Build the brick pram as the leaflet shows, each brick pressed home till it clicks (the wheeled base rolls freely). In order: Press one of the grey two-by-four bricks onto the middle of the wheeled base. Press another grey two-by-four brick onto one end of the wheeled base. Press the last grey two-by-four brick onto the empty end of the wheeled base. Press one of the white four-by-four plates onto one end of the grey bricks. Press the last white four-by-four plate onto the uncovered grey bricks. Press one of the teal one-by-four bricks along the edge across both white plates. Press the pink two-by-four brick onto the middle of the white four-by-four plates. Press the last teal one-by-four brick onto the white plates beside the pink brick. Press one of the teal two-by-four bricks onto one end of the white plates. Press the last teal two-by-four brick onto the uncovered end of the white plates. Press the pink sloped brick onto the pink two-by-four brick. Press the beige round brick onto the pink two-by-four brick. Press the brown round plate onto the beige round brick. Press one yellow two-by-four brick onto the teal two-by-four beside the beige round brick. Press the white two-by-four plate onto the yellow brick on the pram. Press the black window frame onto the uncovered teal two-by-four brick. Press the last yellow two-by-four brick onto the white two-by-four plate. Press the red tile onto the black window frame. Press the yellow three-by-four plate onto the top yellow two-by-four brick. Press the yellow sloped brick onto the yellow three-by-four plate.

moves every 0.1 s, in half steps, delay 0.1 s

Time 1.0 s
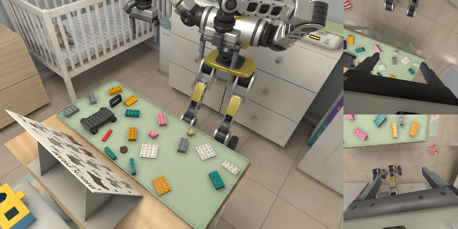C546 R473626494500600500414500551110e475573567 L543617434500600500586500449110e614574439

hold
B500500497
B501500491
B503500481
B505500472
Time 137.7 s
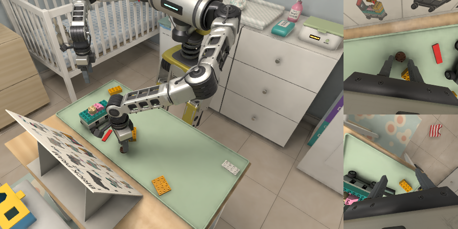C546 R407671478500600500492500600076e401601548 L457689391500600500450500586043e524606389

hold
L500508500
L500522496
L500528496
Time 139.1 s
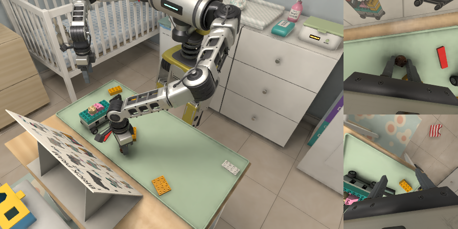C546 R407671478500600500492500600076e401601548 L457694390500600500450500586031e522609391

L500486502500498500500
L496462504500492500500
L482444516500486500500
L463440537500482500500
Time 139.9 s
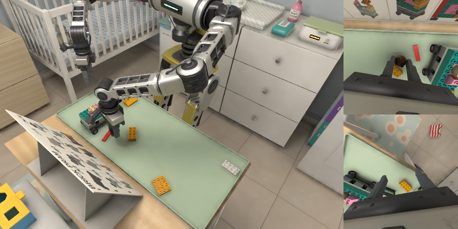C546 R407671478500600500492500600076e401601548 L447678401500600499434500575031e515602392

L443452559502478500500
L443452559500478500500
L441452559500476500500
L441452559500476500500
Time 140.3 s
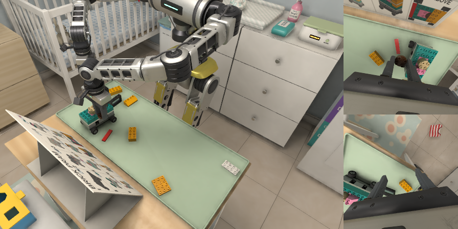C546 R407671478500600500492500600076e401601548 L434667414500600500422500562031e503598400

L451474549500480500500
L469508534500484500500
L484528516500490502500
L494526504
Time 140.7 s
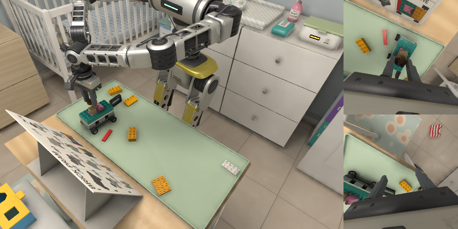C546 R407671478500600500492500600076e401601548 L423662424501600500413500549031e493596411

L500518500
L500514500
L500510500
L500506500
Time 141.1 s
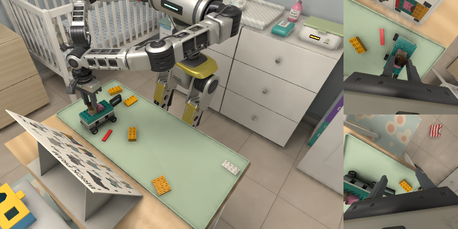C546 R407671478500600500491500600076e401601548 L422666425500600500412500548031e492599412

L500504500
L500502500500500498500
hold
hold
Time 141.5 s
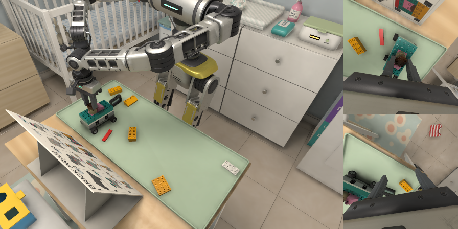C546 R407671478500600500492500600076e401601548 L422667425500600500412500548031e492599412

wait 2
L500502500
L500506500
L500508500
L500508500
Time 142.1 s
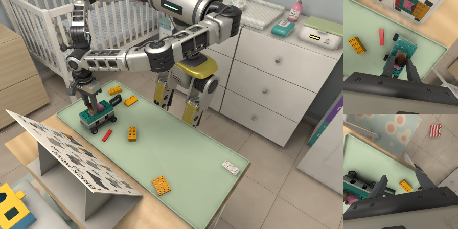C546 R407671478500600500492500600076e401601548 L422668425500600500412500548031e492599413

L500508500
L500508500500502500500
L500510500
L500514500
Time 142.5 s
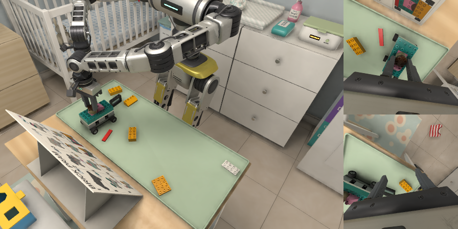C546 R407671478500600500492500600076e401601548 L422670425500600500412500548031e492600413

L502518502
L502522502500500500500
L500522500
hold
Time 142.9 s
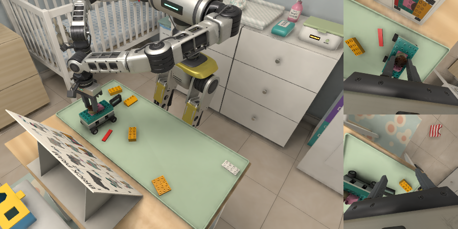C546 R407671478500600500492500600076e401600548 L422671425500600500412500548031e492601413

L502524502
L502522502
L502516502
L502508502
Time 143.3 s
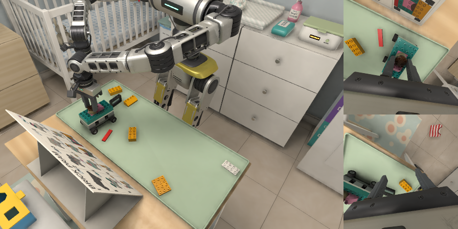C546 R407671478499600500492500600076e401601548 L422671425500600499412500548031e492601413

L502506502
L500502500
hold
hold
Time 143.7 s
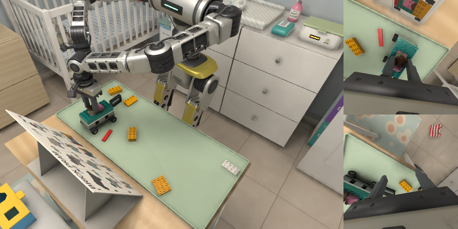C546 R407671478500600500491500600076e401601548 L422671425500600500412500548031e492601413

L502502502
hold
hold
L500502500500500500513
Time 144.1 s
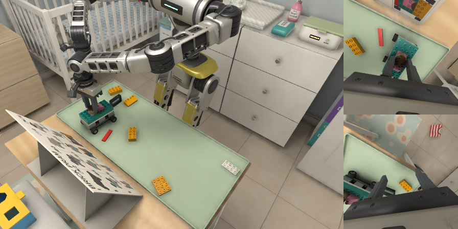C546 R407671478500600500491500600076e401600548 L422671425500600500412500548031e492601413

hold
hold
hold
hold
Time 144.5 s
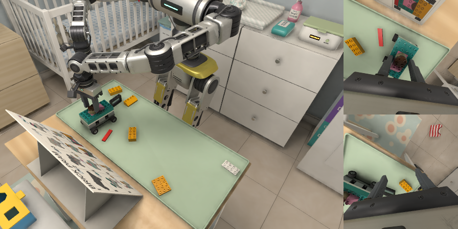C546 R407671478500600500492500600076e401601548 L422671425500600500412500548044e492601413

L502482498500498500500
L504454498500494500500
R500482500 L528454488500486500500
R502456496 L566478475500480500500
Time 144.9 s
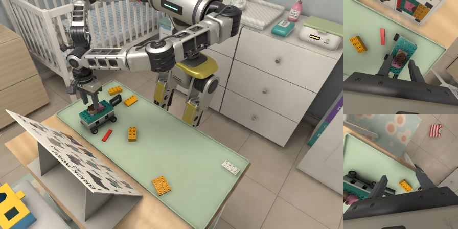C546 R407670478500600500491500600076e401600548 L423665425500600500411500545044e493598411

R518454476 L591500463500476500500e569486423
R543470449 L595514461500474498500
R555490429 L595520463502474498500
R559504423 L597522463502474500500
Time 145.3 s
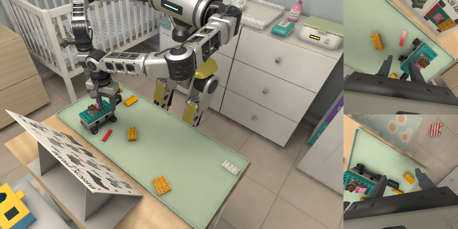C546 R413662471500600500491500600076e400599543 L443665417500600499404500528044e507595396

R563510423 L597522463500474500500
R563512423 L597522463500474498500
R561512421 L595520463500474498500
R561512421e523510408 L595520463500474498500
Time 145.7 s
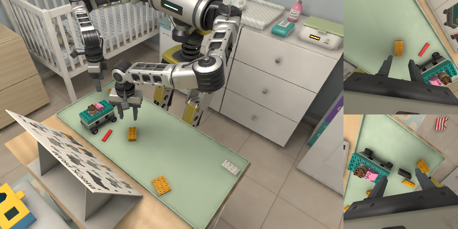C546 R428665454500600501492499600076e401603523 L464670410500600500400500508044e527596386

R561512423e529506410 L595522463500474500500
R561510423 L595520463500474500500
R563510423 L595520463500474498500
R563512423 L595520463500474498500
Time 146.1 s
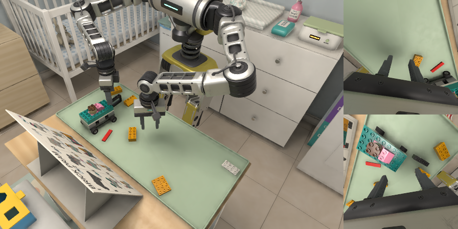C546 R442667436500600501492499600076e408605503 L486674402500600500401500487044e549597382

R561512423 L595520463500474500500e598490507
R561512423 L595522463500474500500
R557524427 L593520463500474500500
R553542433 L595520463500474498500
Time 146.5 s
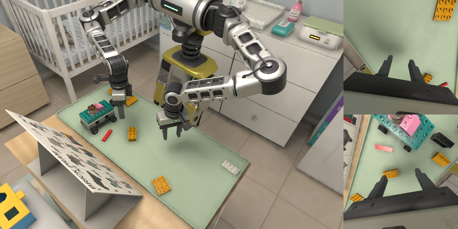C546 R456670420500600501492499600076e422607485 L507679395500600500406499467044e571596385

R539558451 L595520463500474498500
R522566472 L595520463500476500500
R508556488 L595520463500474500500
R502534496 L595520463500474500500
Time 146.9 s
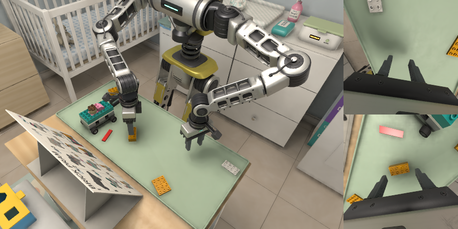C546 R464683411500600501492499600076e436612475 L529683387500600500414500449044e590594393

R500516500 L595520463500474500500
R498506500 L595520461500474500500
R498502500 L583518467500478500500
L566514475500482498500
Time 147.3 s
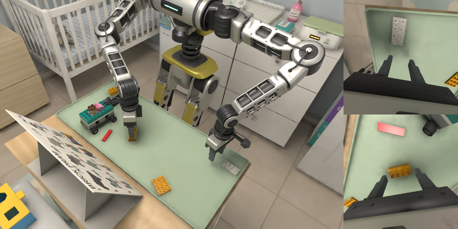C546 R464686410500600500491500600076e438615475 L550688379500600500426500433044e603591403

L540508483500488498500
L516504492
hold
hold
